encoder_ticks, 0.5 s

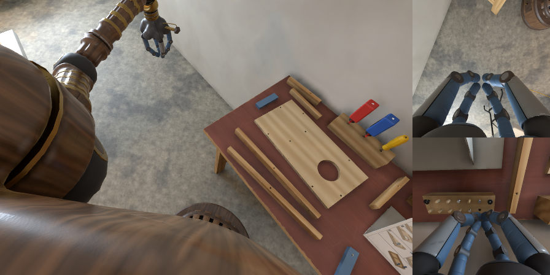R joints 81 59 -78 71 57 -90 -26, 580 -753 105, 0 -1 -100, 98 22 0, 4, tips 0 -12 179, 12 0 178, 0 12 179, -12 0 179. L joints 57 62 -68 69 56 -98 54, 748 563 185, 0 0 -100, -64 -76 0, 14, tips 0 17 179, 17 0 179, 0 -17 179, -17 0 179. Torso joints 452. Base. Camera 94 24 876, 41 18 -90, 41 -91 0
2968,2725,1165,2854,2695,1021,1749,4,0,-12,179,12,0,178,0,12,179,-12,0,179,2701,2757,1269,2835,2690,935,2661,14,0,17,179,17,0,179,0,-17,179,-17,0,179,452,0,0,2048

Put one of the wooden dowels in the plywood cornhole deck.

2983,2741,1169,3040,2728,914,1778,0,0,-8,177,8,-1,176,-1,7,176,-7,-1,177,2700,2757,1269,2834,2690,936,2660,13,0,16,179,17,0,179,0,-16,179,-17,0,179,453,0,0,2048
